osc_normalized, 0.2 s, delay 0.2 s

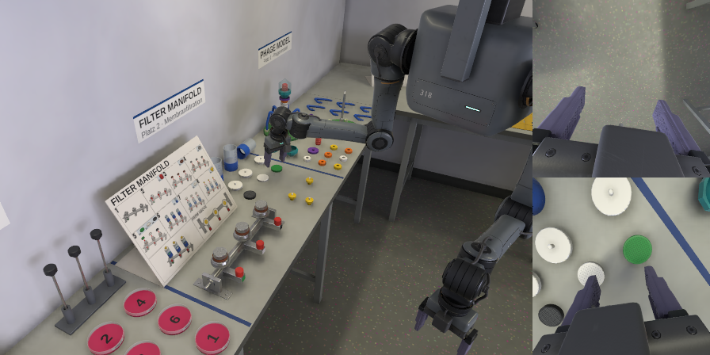R 207 -579 69, -3 -19 -98, -99 14 0, 62. L 438 275 61, 0 0 -100, 0 -100 0, 94. Base. Camera 1116 437 904, -54 -63 -56, -76 65 0

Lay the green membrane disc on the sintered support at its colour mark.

[-0.055, -0.047, -0.021, 0.001, 0.003, -0.015, -0.32, 0.000, 0.000, 0.000, 0.000, 0.000, 0.000, -1.00, 0.000, 0.000, 0.000]
